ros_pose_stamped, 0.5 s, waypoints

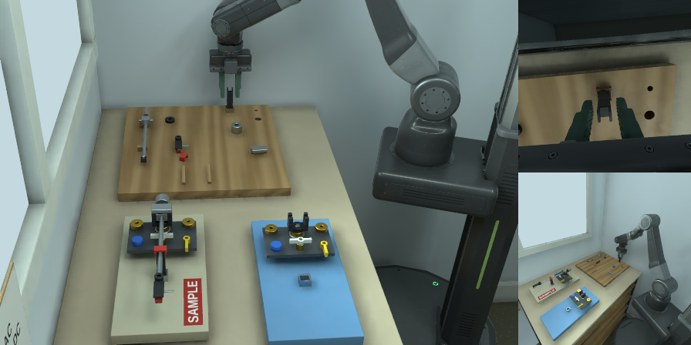R 598 -44 81, -1 -1 -100, -94 -35 1, 30. Base. Camera 162 1512 888, 18 -81 -55, -97 -24 4
pose: {position: {x: 0.5982, y: -0.0441, z: 0.0810}, orientation: {x: 0.820, y: -0.572, z: -0.001, w: 0.005}}
gripper: {position: 0.0296}
base: {forward: 0.0000, left: 0.0000, turn_left: 0.000}

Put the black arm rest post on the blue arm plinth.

pose: {position: {x: 0.5987, y: -0.0436, z: 0.0734}, orientation: {x: 0.820, y: -0.572, z: 0.001, w: 0.001}}
gripper: {position: 0.0000}
base: {forward: -0.0001, left: 0.0000, turn_left: 0.000}
